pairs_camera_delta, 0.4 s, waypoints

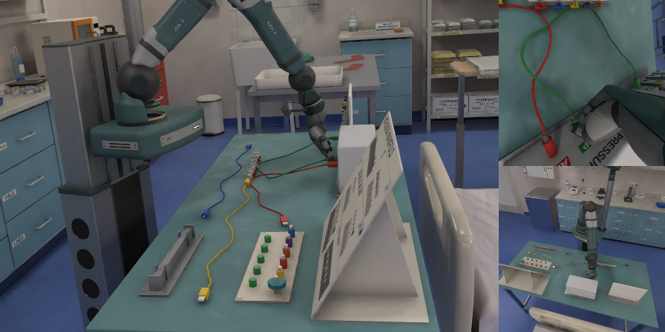R 232 -28 1714, 45 84 -30, 6 31 95, 1, tips 19 36 123, 16 59 125, 7 45 63. Base. Camera 554, -8 -95 -29

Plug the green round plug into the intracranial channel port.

position x=+16 y=-2 z=-5 rotation rx=+0.5 ry=-0.1 rz=-0.5 grip=-1 thumb thumb_x=+1 thumb_y=+32 thumb_z=-17 index index_x=+7 index_y=-33 index_z=-18 middle middle_x=+0 middle_y=+0 middle_z=+0 | base forward=+0 left=+0 turn_left=-0.1
